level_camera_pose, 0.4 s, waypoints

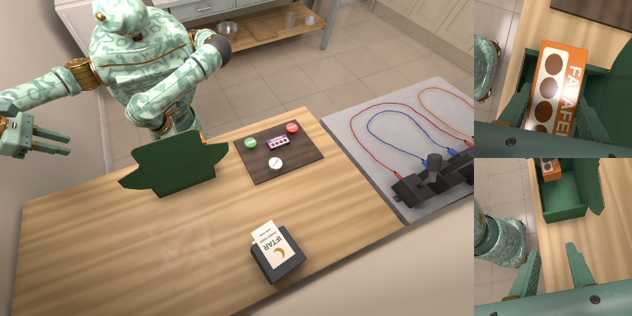R -485 475 352, 53 82 23, 40 -1 -91, 35. L -194 621 452, 35 93 12, 40 -3 -91, 54. Base. Camera 752, -3 84 54, 100 3 0
R379619338553582523540499409035 L451655363535593512540497409054 B500500500

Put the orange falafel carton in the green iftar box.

R379618338 L439657357533593513540499408052
